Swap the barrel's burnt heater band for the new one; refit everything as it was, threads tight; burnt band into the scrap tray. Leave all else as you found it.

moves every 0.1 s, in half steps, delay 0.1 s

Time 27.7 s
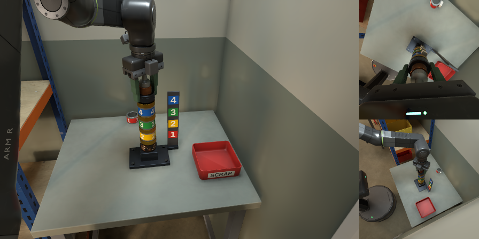C534 R475590408500600500560500580055e451497325

R498498496500378500500
R498498496500378498500
R498498496502376500500
R498498496500376500500
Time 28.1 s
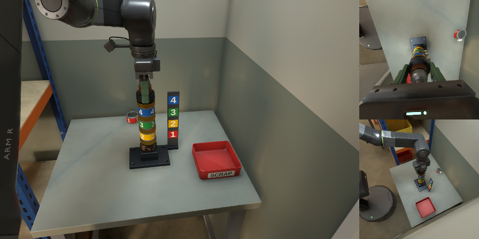C534 R475590408500600500475500597055e451497325

R498498496500378500500
R498498496500378500500
R498498496500376500500
R498498496500376500500
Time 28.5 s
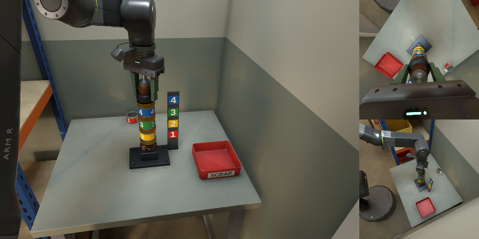C534 R475590408500600500409500541055e451497325

R498498496500376500500
R498498496500378500500
R498498496500378500500
R498498496500376500500
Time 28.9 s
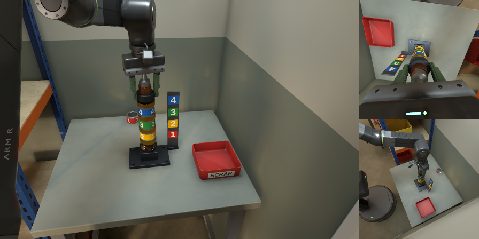C534 R475590408500600500411500454055e451497325

R498498496500376500500
R498498496502376500500
R498498496502376500500
R498498496502378500500
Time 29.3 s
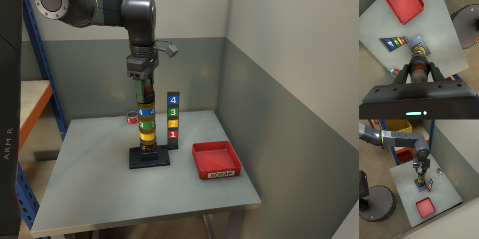C534 R475589408500600500481500402055e451497325

R498498496502378500500
R498498496502376500500
R498498496502376500500
R498498496500386500500
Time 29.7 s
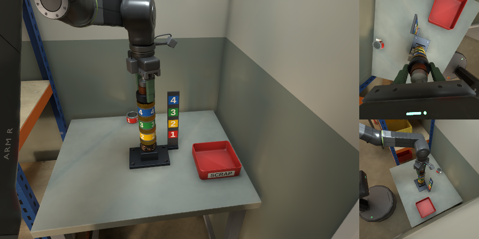C534 R475589408500600500564500424055e451497325

R498498496500426500500
hold
hold
hold
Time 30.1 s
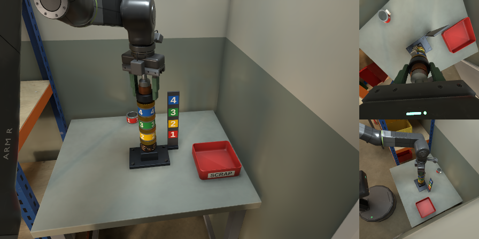C534 R475589408500600500595500468055e451497324

R498498496500498500511
hold
hold
hold
hold
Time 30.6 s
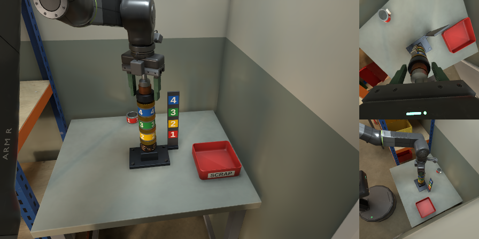C534 R475589408500600500595500468066e451497324

hold
R500498498500526500500
R500498498500574500500
R500498498500608500500
R498498498500618500500
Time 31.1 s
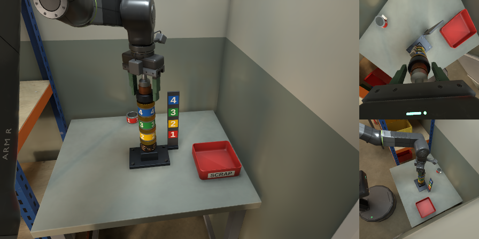C534 R475589408500600500584500446066e451497324

R498498498500620500500
R498498498500622500500
R500498498500622500500
R500498498500620500500
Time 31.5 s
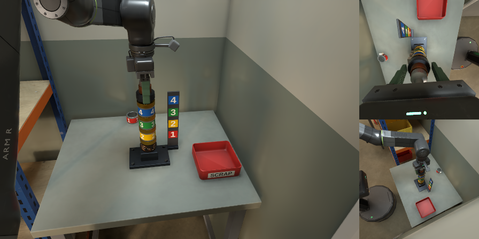C534 R475589408500600500512500401066e451497325

R500498498500620500500
R500498498500620500500
R500498498500620500500
R498500498500620500500
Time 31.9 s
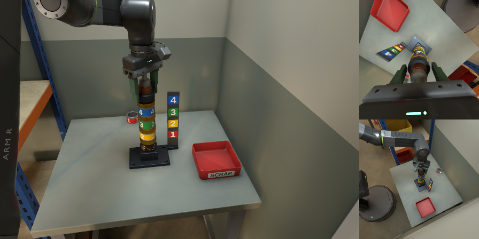C534 R475589408500600500430500428066e451497325

R498500498500620500500
R500498498500620500500
R500498498500594500460
R500498496500546500460
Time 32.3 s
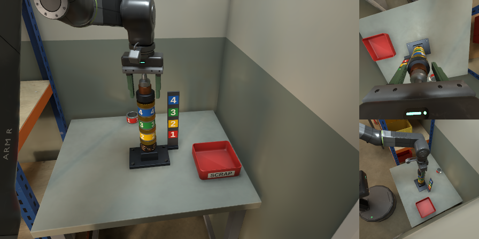C534 R475589408500600500400500509066e451497325

R498498496500512500460
R498498498502502500460
R498498498502500500490
R498498498500500500490
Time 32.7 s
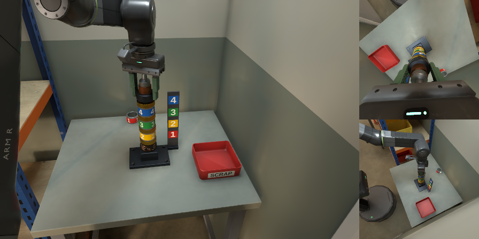C534 R475589408500600500405500530055e451497324

R498498498500472500490
R498498498500426500500
R498498498500392500500
R498498498500380500500
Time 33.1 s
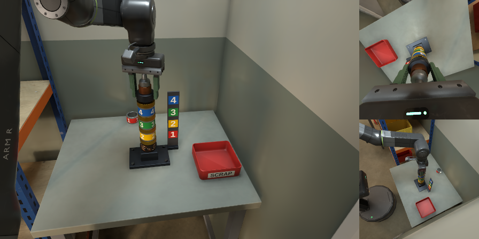C534 R475589408500600500400500505055e451497324

R498498498500380500500
R498498498500380500500
R498498498500380500500
R498498498500380500500
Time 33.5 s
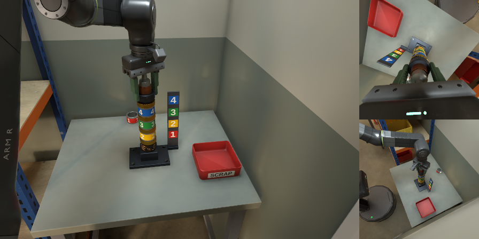C534 R475589408500600500432500426055e451497325

R498498498500378500500
R496498496500378500500
R496498496502380500500
R496498496502380500500
